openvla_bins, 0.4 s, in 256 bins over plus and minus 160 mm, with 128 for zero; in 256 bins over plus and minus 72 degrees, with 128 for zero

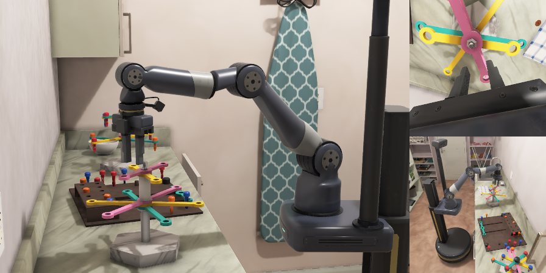R -191 60 1517, 1 98 19, 79 11 -60, 34. Base. Camera 633, 0 -98 -19

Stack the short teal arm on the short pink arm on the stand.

136 100 176 128 151 133 79 128 128 128
